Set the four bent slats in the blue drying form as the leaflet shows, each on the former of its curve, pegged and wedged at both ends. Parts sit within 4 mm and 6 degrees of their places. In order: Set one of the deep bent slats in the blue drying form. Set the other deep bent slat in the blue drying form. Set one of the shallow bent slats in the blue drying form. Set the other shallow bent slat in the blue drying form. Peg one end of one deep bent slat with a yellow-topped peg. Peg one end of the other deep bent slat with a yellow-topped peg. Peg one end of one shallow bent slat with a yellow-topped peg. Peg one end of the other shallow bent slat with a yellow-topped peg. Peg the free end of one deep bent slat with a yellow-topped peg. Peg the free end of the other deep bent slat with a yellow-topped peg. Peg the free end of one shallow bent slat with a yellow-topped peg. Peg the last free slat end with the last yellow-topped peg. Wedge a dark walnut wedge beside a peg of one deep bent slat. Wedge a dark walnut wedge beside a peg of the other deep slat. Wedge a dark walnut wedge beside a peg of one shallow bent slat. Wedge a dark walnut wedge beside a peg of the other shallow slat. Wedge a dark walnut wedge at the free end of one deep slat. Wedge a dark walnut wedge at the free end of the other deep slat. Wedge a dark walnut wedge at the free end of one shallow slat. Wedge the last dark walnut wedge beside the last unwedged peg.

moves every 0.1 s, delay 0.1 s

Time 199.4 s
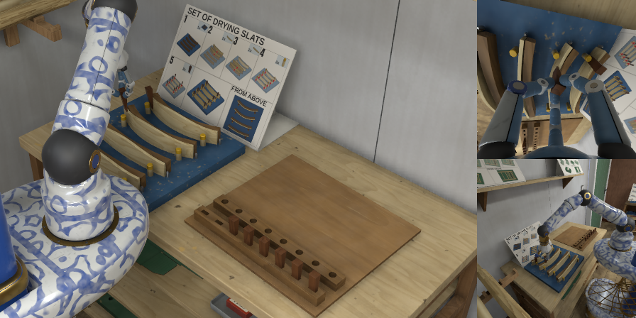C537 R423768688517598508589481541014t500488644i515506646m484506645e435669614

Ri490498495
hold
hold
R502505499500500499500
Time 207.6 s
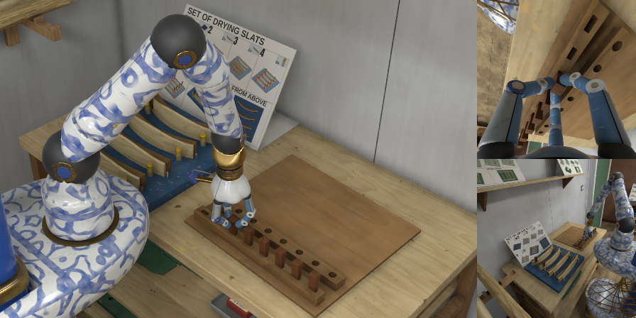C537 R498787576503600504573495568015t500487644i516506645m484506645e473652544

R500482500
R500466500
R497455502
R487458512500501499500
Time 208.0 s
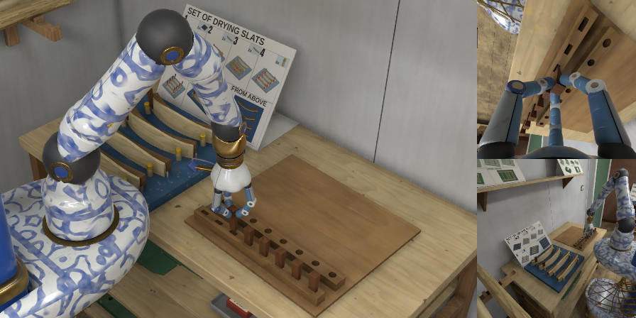C537 R498776576504600504573495568015t500487644i516506645m484506645e468647540

R476469524e469482507
R467483534
R462494538501501500500
R459500540
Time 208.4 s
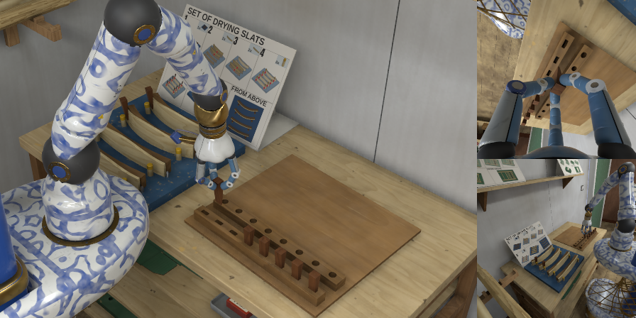C537 R487765587505600503574494567015t500487644i516506645m484506645e454640543

R459501541502501500500
R459500541502501500500
R459500541502501500500e496501523
R459500541501501500500
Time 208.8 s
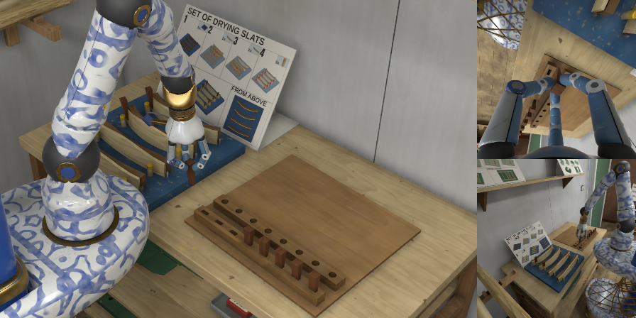C537 R470765604507600505575491566015t500487644i516506645m484506645e449638554

R460500540501502500500
R460500540
R459500540502501500500
R460500540502501500500
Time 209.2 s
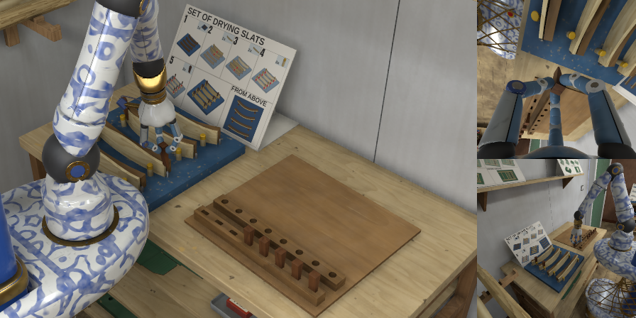C537 R456765619508600505576490564015t500487644i516506645m484506645e448639565

R459500540502501500500e498510530
R460500540
R460500540501501500500
R460499540501501500500
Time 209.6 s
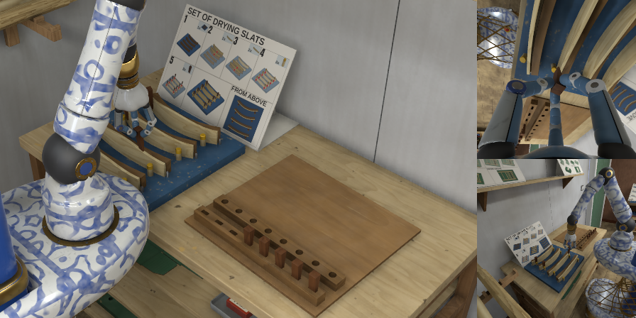C537 R439765637509599507577488563015t500487644i516506645m484506645e446643579

R460499539502501500500
R460499539502502500500
R460500539e486519532
R461501539502501499500e486521532
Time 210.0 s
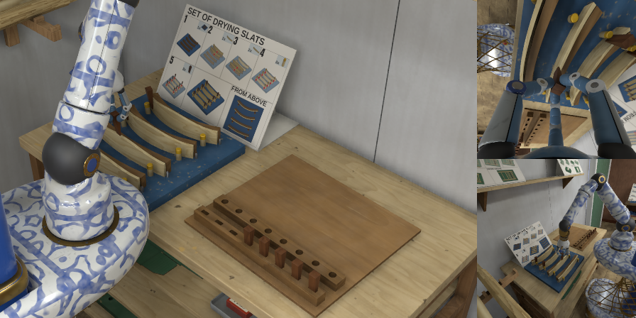C537 R421765656510599508578487561015t500487644i516506645m484506645e441649593

R465503536502501499500
R475508525
R487512513
R496509505
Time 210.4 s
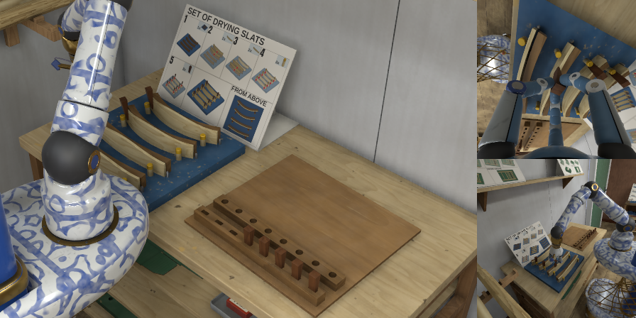C537 R408768669512599509579485560015t500487644i516506645m484506645e435658605

R500503501
hold
hold
hold
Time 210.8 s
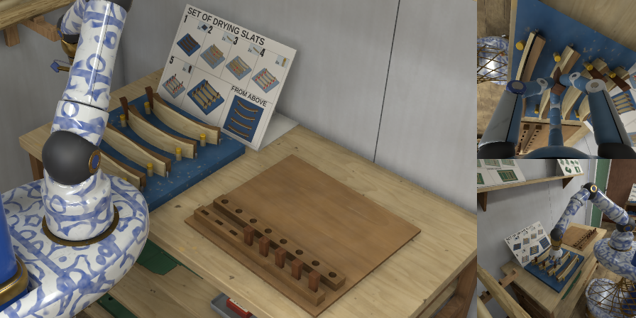C537 R408769670512599510579485560015t500487644i516506645m484506645e434660607

R502505500499500500500
R504510501
R504515502499500500500
R502516503m511498496
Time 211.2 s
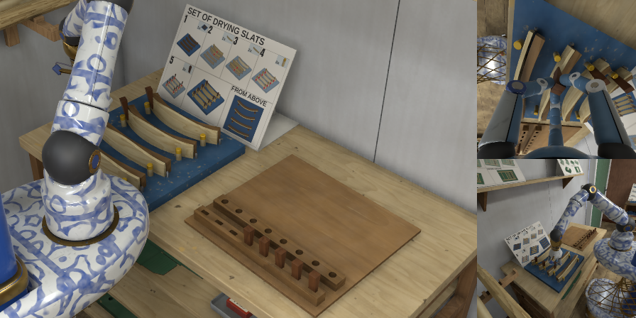C537 R408772670512599509579485560015t500487644i516506645m484506645e434661608

R498512506
R495506508
R494502509
R494501508
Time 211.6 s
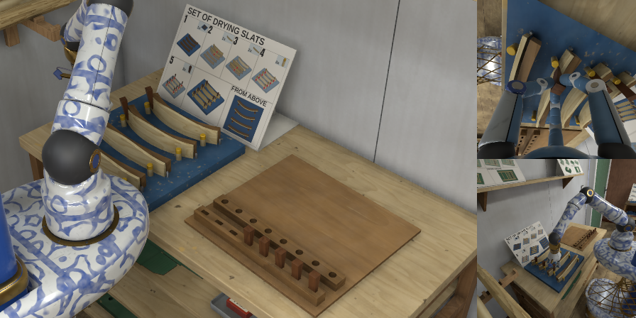C537 R408777672512599508579486560015t500487644i516506645m485506646e433665612

R496500505
Rm511499495
hold
hold
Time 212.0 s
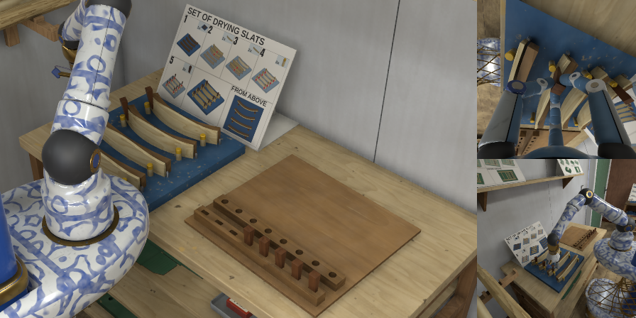C537 R406777675512599508579486560015t500487644i516505645m485506646e432667613

hold
R500501500
R500503500
R500504500i489499496
R500504500i492499497m508499497
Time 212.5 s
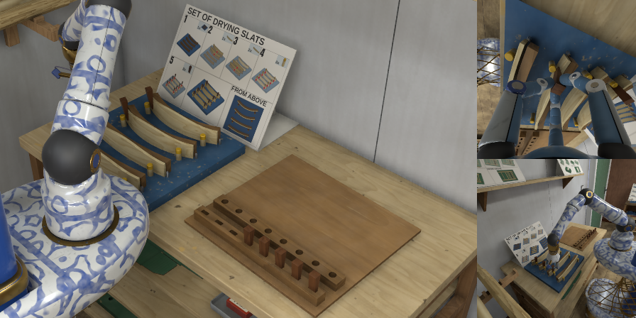C537 R406777675512599508579486560015t500487644i516505645m485506645e432667613

Ri497500499m503500499
Rt500499500i501500500m499500500
Rt500498500i501501500m499501500
Rt500497500i501501500m499501500
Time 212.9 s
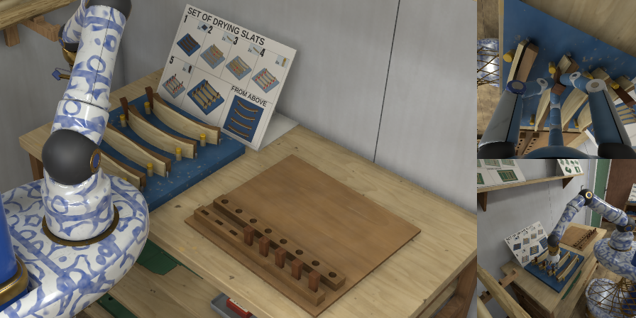C537 R406779675512599508579486560017t500487644i517506646m483507646e432668614

Rt500497500i502501500m498501500
Rt500494501i504503500m496503500
Rt500493502i504505501m496504501
Rt500493502m497504501
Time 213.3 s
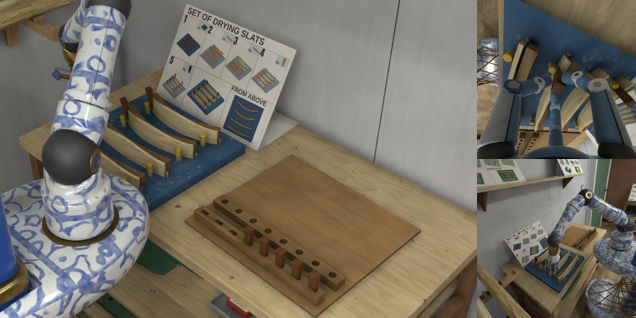C537 R406779675512599508579486560022t500483644i519507646m482508646e432667614

Rt500495502
R500499499t500497501i501502500m499502500
R500492499t500498501
R501485498
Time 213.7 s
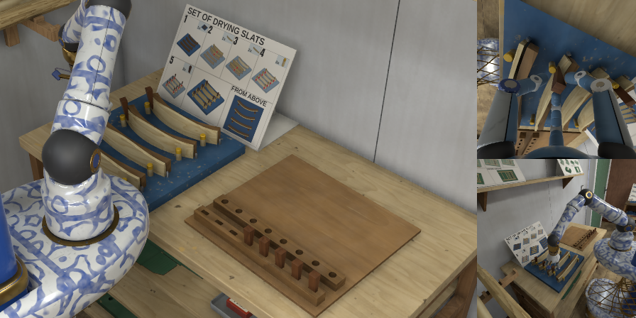C537 R406778675512599508579486560033t500476646i522512646m479512647e432667614

R508479490499499500500
R517477481499499501500e516480479
R528484470499499501500e522478474
R536494463498499502500
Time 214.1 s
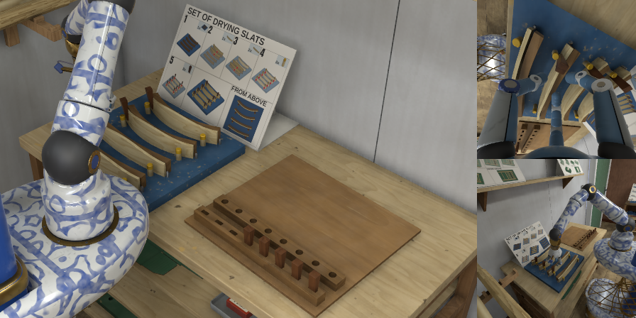C537 R411770669511599508578487561034t500475647i522512646m478512646e435661608

R540499460
R541500459498499502500
R540500459498498502500
R540500459497498501500
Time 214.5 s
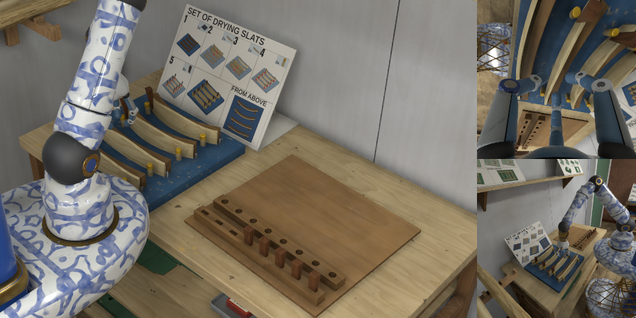C537 R427769652508600506577490563035t500475647i522512646m478512647e444652595

R540500460497499501500e518488469
R540500460498499502500e518490468
R541501459498499502500e515491467
R541500459498499501500e512492468
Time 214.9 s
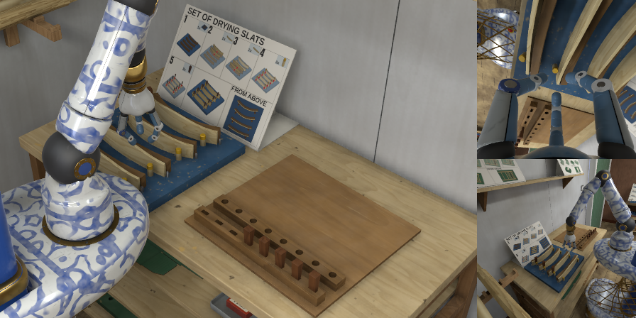C537 R442769636505600504576493564035t500475647i522512646m478512647e451646581

R540500460497499501500e512493468
R540500459497499501500
R541500459498499501500
R541500459498499501500
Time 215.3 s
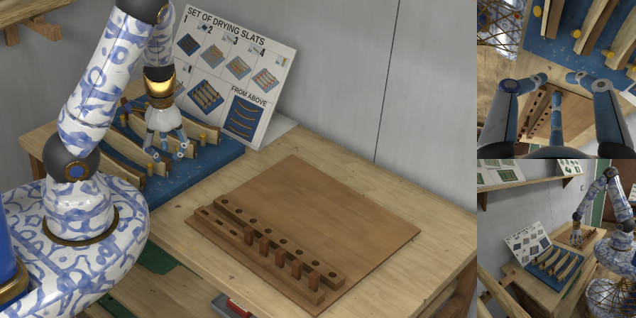C537 R460769616502600501575498566035t500475647i522512646m478512647e456643567

R541500459497498501500
R541500459497498501500
R540500459498499501500e511503470
R540500459498499501500
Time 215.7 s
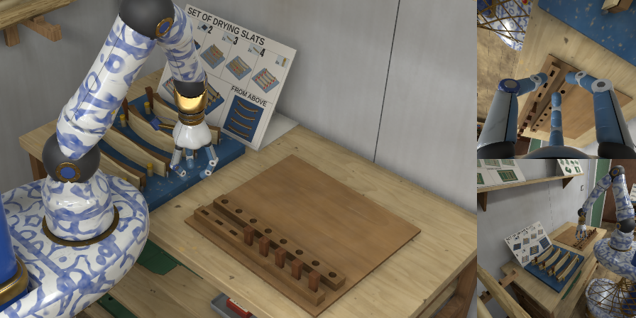C537 R477769599500600498574501567035t500475647i522512646m478512647e459643554

R541499459498499501500
R540500459498499501500
R540500459498499501500
R539502460497499501500
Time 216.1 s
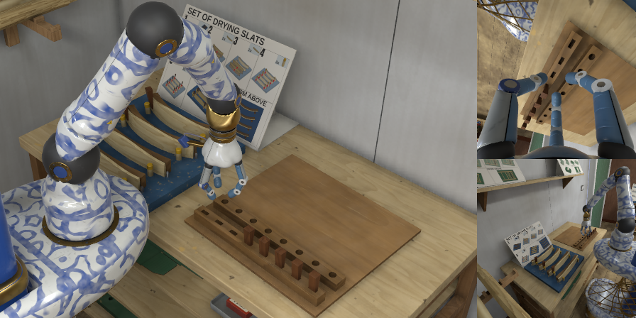C537 R493769581497600497573505569035t500475647i522512646m478512647e463645542

R534513466498499501500e519516481
R527526474498499501500e526522486
R516528485
R505522495
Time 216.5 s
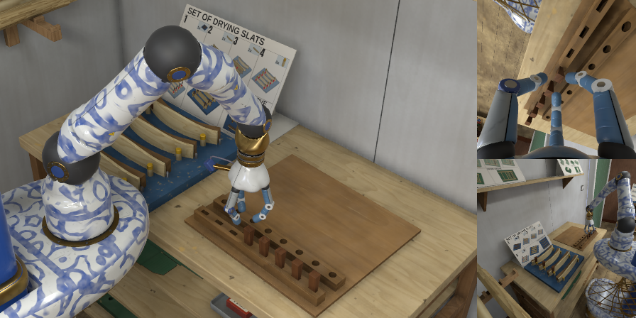C537 R506777567494600494571508570035t500475647i522512646m478513647e471651533

R499512501
R499504501
hold
hold
hold
